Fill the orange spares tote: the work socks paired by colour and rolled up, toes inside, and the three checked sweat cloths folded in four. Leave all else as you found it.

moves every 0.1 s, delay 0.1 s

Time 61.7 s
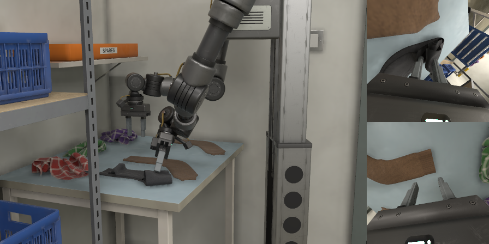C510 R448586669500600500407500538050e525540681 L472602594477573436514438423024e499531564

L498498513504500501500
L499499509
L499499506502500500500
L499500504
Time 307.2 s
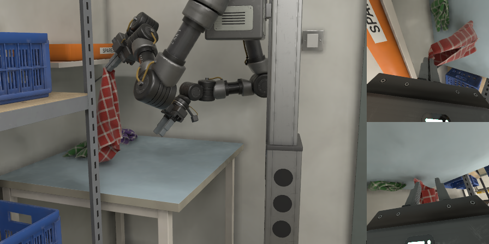C510 R470582657440572466550500413036e578537689 L428517640434568532542568440002e475528563

hold
hold
hold
hold
R493500500499496501506
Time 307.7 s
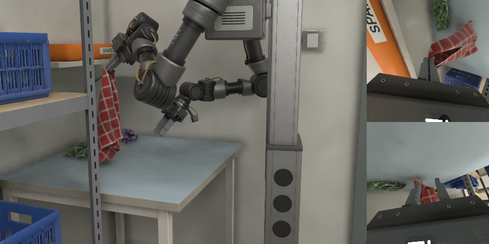C510 R470582657440572466550500413036e578537689 L428517640434568532542568440002e475528563

R485500501498492501500
R474499503498487502500
R468499504497484503500
R466499504497482504500
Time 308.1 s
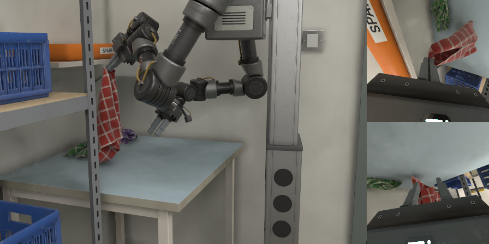C510 R462581658444569455562500422042e565539699 L428517640434568532542568440002e475528563

R469499503496481504500
R473499502495481504500
R476499502494481504500
R478500503494481504500
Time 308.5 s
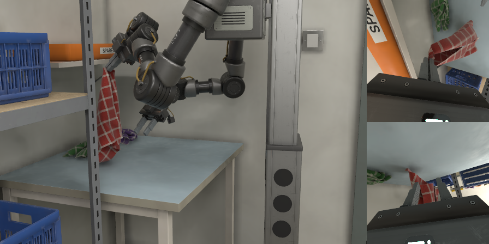C510 R451581658453563438580500440042e544538710 L428517640434568532542568440002e475528563

R479500503494482503500
R479500501494482503500
R480500499493482503500
R484500499494486503500
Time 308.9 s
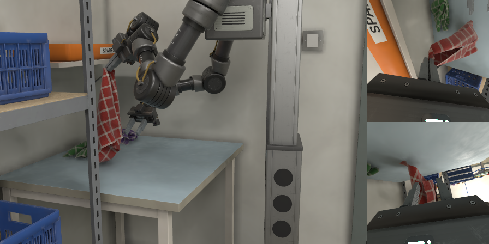C510 R443582659468555423592500461042e524532716 L428517640434568532542568440002e475528563

R488500499495490502500
R493500499497493501500
R496499500 L501499500
R499500500500498500500
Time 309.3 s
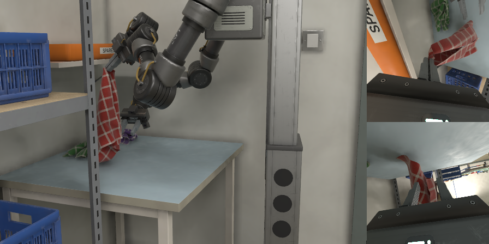C510 R439581659475550417596500471042e513528717 L427517640434568532542568440002e475528563

hold
R500500500
hold
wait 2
R498500494500499500500
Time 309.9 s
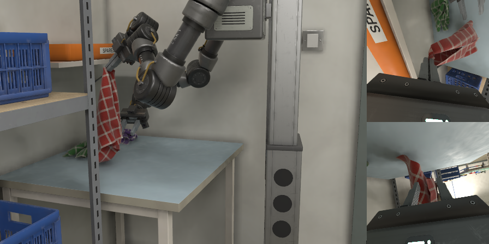C510 R439581659476551417596500472042e513527717 L427517640434568532542568440002e475528563

R497501488
R494502479500497500500
R494503475500496500500
R495502475500496500500
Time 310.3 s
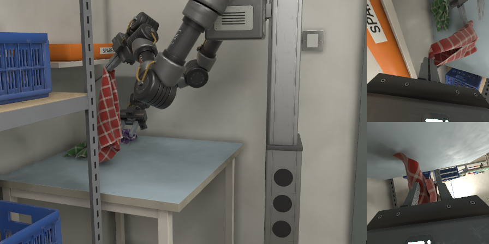C510 R437582654478551416597500475042e510527715 L428517640434568532542568440002e475528563

R497502481500497500500
R498501488500498500500
R499500494
R500500497
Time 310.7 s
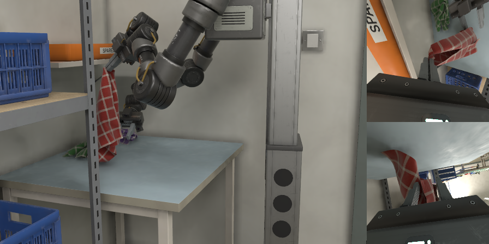C510 R436583647482550416598500479042e505526710 L427517640434568532542568440002e475528563

hold
hold
hold
R500500500500500500493
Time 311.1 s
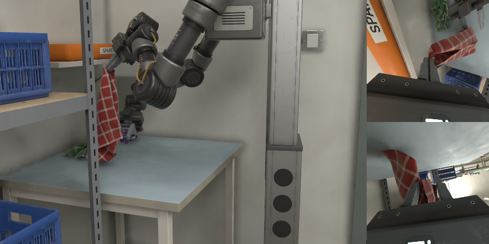C510 R436583646482550416598500478042e505526710 L427517640434568532542568440002e475528563

hold
hold
R500499500500500500493
hold
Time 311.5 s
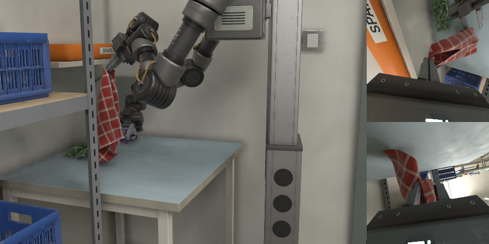C510 R436583646482550416598500478031e505526710 L428517640434568532542568440002e475528563

R500500500500500500493
hold
R500500500500500500493
hold
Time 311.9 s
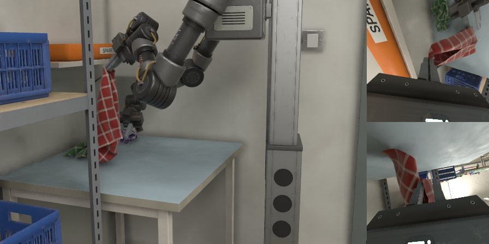C510 R436583646482550416598500478017e505526710 L428517640434568532542568440002e475528563

R500500500500500500493
hold
R500500500500500500497
hold
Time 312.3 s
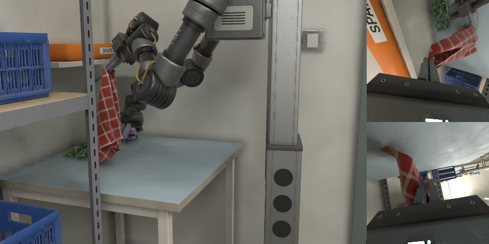C510 R436583646482550416598500478003e505526710 L427517640434568532542568440002e475528563

R500499500500500500497
hold
hold
hold
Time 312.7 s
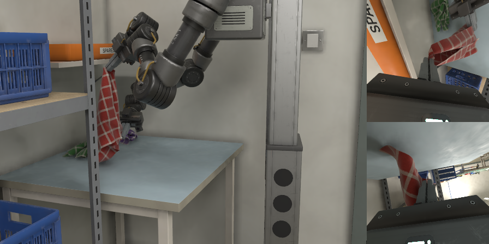C510 R436583646482550416598500478002e505526710 L427517640434568532542568440002e475528563

hold
R500500500500500500504
hold
hold
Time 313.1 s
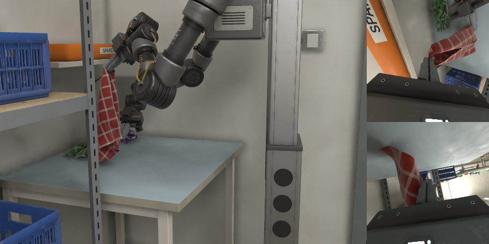C510 R436583646482550416598500478002e505526710 L427517640434568532542568440002e475528563

hold
hold
hold
hold
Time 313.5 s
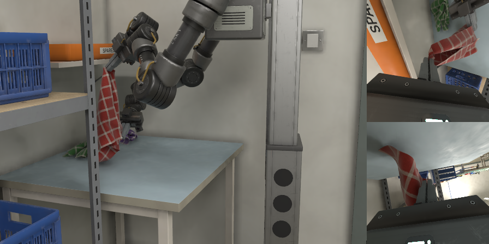C510 R436583646482550416598500478002e505526710 L427517640434568532542568440002e475528563

hold
Re500501495
Re500503490
Re500504486
Re500504485
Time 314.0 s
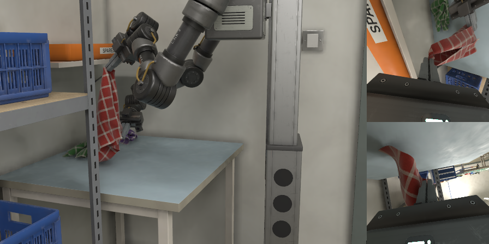C510 R436583646482550416598500478002e505527707 L428517640434568532542568440002e475528563

Re500504485
Re500503485
R501500500501501501500
R502499501503503503500 L500500499
